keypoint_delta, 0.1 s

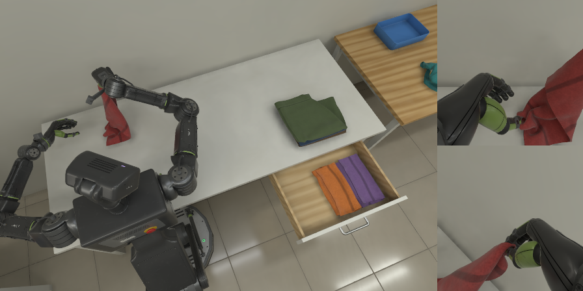R -530 933 748, -28 91 31, -58 -42 70, 0, tips 14 50 120, 23 58 126, 3 57 125, -13 51 121, -28 53 109. L -714 1105 625, 72 58 36, 39 9 -92, 41, tips 15 -19 125, 21 -75 126, 4 -75 125, -12 -76 121, -28 -78 110. Base. Camera 2066, -2 90 43, 100 2 0

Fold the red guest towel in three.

R501495499500500500501500501t506528482i496476489m502490495r500501500l500501500 L500502500505496496502496504t501500500i500500500m500500500r500500500l500500500 B500500500
